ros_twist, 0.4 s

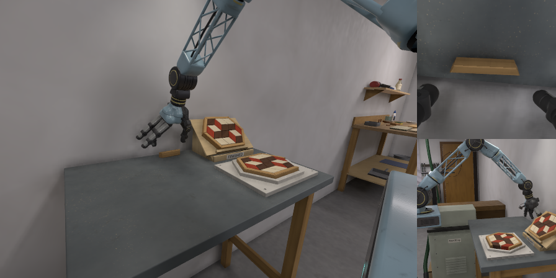R 877 -120 73, 35 -3 -94, 9 100 0, 119, tips 0 -72 176, 30 125 157, 0 70 178, -30 125 157. Base. Camera 183 343 295, 68 -69 -24, -70 -71 7

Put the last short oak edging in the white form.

twist: {linear: {x: -0.006, y: -0.004, z: -0.086}, angular: {x: 0.00, y: 0.00, z: 0.02}}
gripper: {position: 0.118}
thumb: {thumb_x: 0.000, thumb_y: 0.000, thumb_z: 0.000}
index: {index_x: 0.000, index_y: 0.000, index_z: 0.000}
middle: {middle_x: 0.000, middle_y: 0.000, middle_z: 0.000}
ring: {ring_x: 0.000, ring_y: 0.000, ring_z: 0.000}
cmd_vel: {linear: {x: 0.000, y: 0.000}, angular: {z: 0.000}}
